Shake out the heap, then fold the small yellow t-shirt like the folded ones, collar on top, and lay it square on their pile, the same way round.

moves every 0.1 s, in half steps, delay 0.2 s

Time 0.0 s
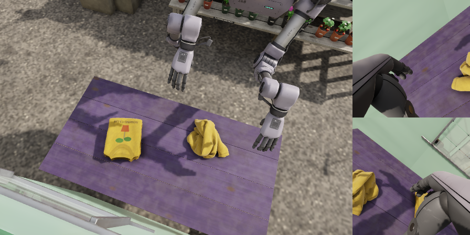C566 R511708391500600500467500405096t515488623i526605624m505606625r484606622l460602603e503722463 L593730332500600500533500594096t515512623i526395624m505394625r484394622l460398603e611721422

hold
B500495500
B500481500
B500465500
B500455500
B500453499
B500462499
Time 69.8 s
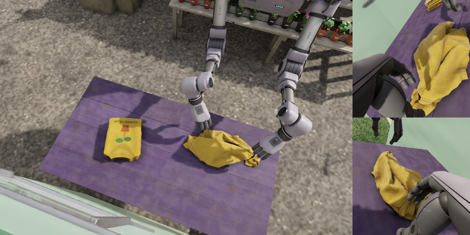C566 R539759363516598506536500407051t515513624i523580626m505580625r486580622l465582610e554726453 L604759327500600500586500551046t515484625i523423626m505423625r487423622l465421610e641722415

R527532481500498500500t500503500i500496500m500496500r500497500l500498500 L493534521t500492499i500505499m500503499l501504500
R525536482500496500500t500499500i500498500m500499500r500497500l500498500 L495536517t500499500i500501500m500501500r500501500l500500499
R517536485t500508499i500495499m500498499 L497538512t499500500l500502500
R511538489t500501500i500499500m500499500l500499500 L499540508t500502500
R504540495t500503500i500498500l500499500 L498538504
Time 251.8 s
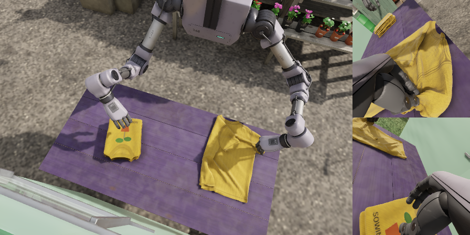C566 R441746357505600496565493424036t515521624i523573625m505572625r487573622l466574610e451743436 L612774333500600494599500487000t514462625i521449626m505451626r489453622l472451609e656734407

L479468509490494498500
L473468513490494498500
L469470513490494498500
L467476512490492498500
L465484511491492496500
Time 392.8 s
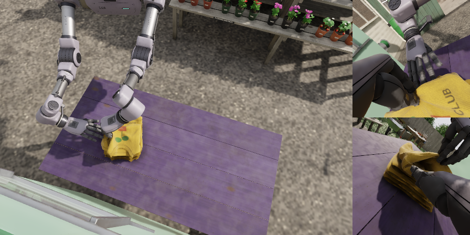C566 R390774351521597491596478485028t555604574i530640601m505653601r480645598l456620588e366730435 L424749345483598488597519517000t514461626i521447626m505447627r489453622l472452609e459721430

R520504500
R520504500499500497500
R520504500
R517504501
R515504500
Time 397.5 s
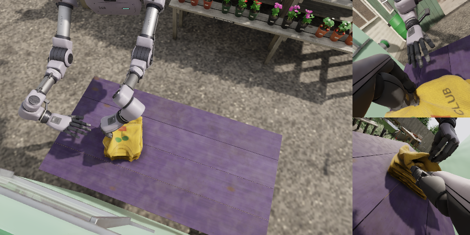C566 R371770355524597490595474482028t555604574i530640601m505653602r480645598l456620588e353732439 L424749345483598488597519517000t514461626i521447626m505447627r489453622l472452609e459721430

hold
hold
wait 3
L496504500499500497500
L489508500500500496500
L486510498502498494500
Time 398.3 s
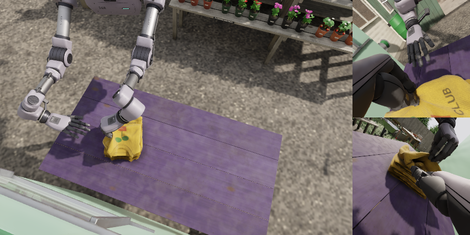C566 R371770355524597490595474482028t555604574i530640601m505653602r480645598l456620588e352732439 L424749345483598488597519517000t514461626i521447626m505447627r489453622l472452609e459721430

L484510497502498494500
L483514499500500494500
L485518500500500494500
L487520499500500494500
L487520499
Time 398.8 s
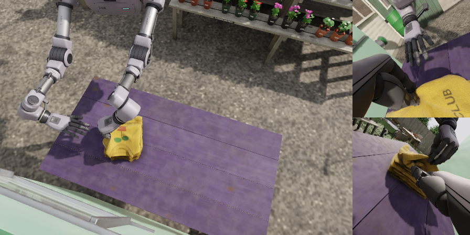C566 R371770355524597490595474482028t555604574i530640601m505653602r480645598l456620588e352732439 L421752345487599489597514518000t514461626i521447626m505447627r489453622l472452609e456719430

L488520497500500496500
L492520499
L494520500
L496520500501500498500
L496520500
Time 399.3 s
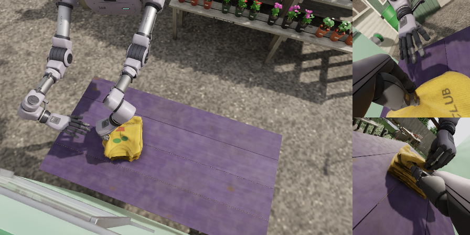C566 R371770355524597490595474482028t555604574i530640601m505653602r480645598l456620588e352732439 L418757344492599489598510518000t514461626i521447626m505447627r489453622l472452609e454718430

L496514498501498498500
L498510499
hold
hold
hold
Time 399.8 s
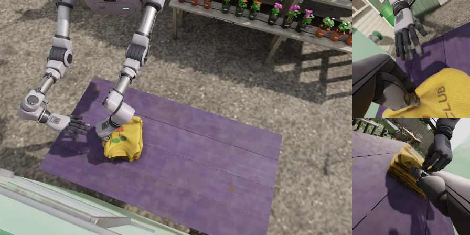C566 R371770355524597490595474482028t555604574i530640601m505653602r480645598l456620588e352732439 L417761344493599490598509519000t514461626i521447626m505447627r489453622l472452609e453717430

hold
Lt507457477i498524489m500514493r500499500l500499500
Lt504474488i499511495m500504496r499492501l498492501
Lt502501497i501492499m500488499r498480502l497484501
Lt501515499i502484500m500484499r498479500l496482500
Lt501518499i502482500m500485499r499485500
Lt500519500i501487499r499494499
Lt500512499i500496499m500497500l499496500
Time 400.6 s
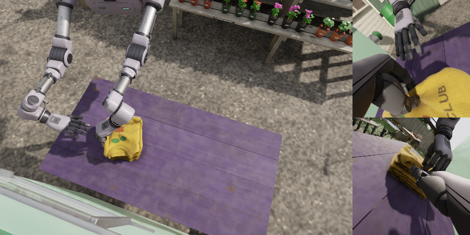C566 R371770355524597490595474482028t555604574i530640601m505653602r480645598l456620588e352732439 L417761344493599490598509519016t515467624i522436626m505435626r488433622l468435610e453717430

Lt500508499i500501499
Lm500501500
Lt501502501
Lt501499501
Lt500497501
Lt500496501
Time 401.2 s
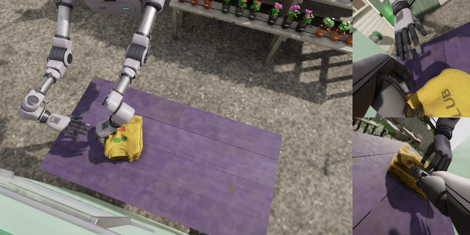C566 R371770355524597490595474482028t555604574i530640601m505653602r480645598l456620588e352732439 L417761344493599490598509519038t515483623i523430625m505430625r487430622l467430610e453717430

Lt500497501
Lt500497500
Lt500497500
hold
Lt500498500
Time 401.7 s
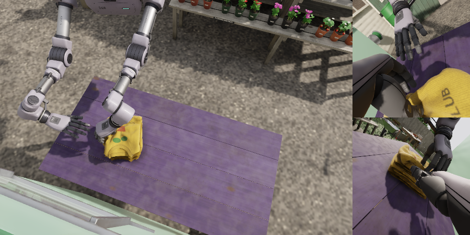C566 R371770355524597490595474482028t555604574i530640601m505653602r480645598l456620588e352732439 L417761344493599490598509519032t515477624i523430625m505430625r487430622l467430610e453717430

hold
hold
hold
Lt499499500
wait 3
L500490500t500504500i500497500m500497500r500497500l499497500
L500478500t500508500i501494500m500494500r499493500l499493500
L500470500t500509500i501493500m500493500r499492500l498493500
L502468501m500495500
L502468501498498499500
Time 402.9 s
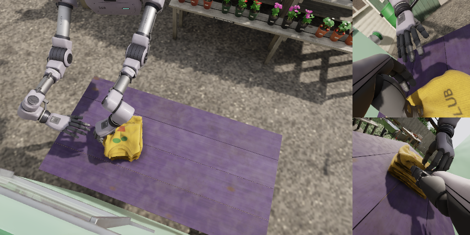C566 R371770355524597490595474482028t555604574i530640601m505653602r480645598l456620588e352732439 L417758344493599490598509519042t514482624i523425625m505425625r487424622l466424610e453717430

L504470502497496501500t501501500
L507472503497492501500
L515472506497488503500
L522472509495486502500
L529472512495486502500
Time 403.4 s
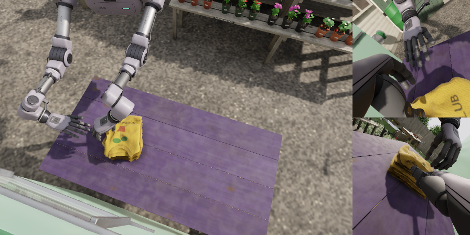C566 R371770355524597490595474482028t555604574i530640601m505653602r480645598l456620588e352732439 L418750345493599488597510523047t515485624i523422625m505422625r486422622l465422610e452719431

L536472513495486502500
L543474516495484502500
L549476518495484502500
L550478521495484502500
L550480521495484502500
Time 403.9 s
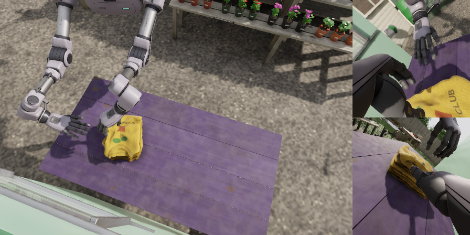C566 R371770355524596490595474482028t555604574i530640601m505653602r480645598l456620588e352732439 L429742348493598480592514537047t515485624i523422625m505422625r486422622l465422610e454730437

L550482521497484503500
L547486522498484504500
L543488520500486506500
L542492520501486507500
L543492520502486510500
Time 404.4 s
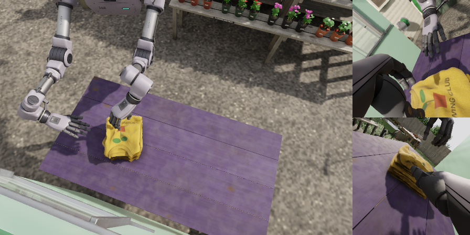C566 R371770355524597490595474482028t555604574i530640601m505653602r480645598l456620588e352732439 L441738354492597476585519549047t515485624i523422625m505422625r486422622l465422610e459738442

L545492523502488510500
L543494522505488509500
L541494522505488509500
L540494523505488509500
L540494523503490508500
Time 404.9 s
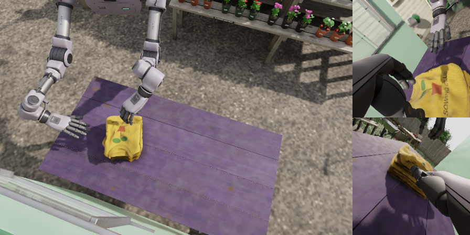C566 R371770355524596490595474482028t555604574i530640601m505653602r480645598l456620588e352732439 L451736359488597478578523558047t515485624i523422625m505422625r486422622l465422610e466743444

L538496523503490508500
L535498521503490508500
L533498520503490508500
L533498520501492507500
L531498520501492507500
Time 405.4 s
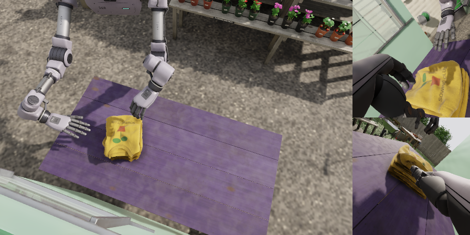C566 R371770355524596490595474482028t555604574i530640601m505653602r480645598l456620588e352732439 L461735365483596479570527566047t515485624i523422625m505422625r486422622l465422610e478747448

L525500517502492505500
L522500516502494505500
hold
L506500502
hold
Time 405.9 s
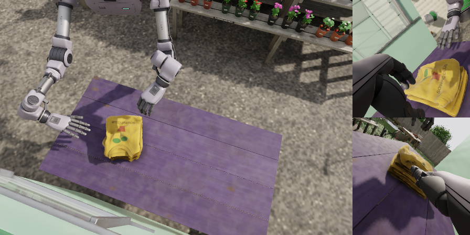C566 R371770355524597490595474482028t555604574i530640601m505653602r480645598l456620588e352732439 L468735370479596479564530571047t515485624i523422625m505422625r486422622l465422610e488751453

hold
R508496501
R514490502501500498500
R519486501
R519486501500500496500
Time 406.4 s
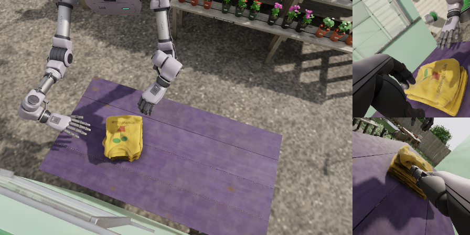C566 R372769355524596490595474482028t555604574i530640601m505653602r480645598l456620588e353732439 L468735370479595479564530571047t515485624i523422625m505422625r486422622l465422610e489751454

R521486502500500496500
R523486501500500496500
R526484500500500496500
R528484501500500494500
R528486501500498494500
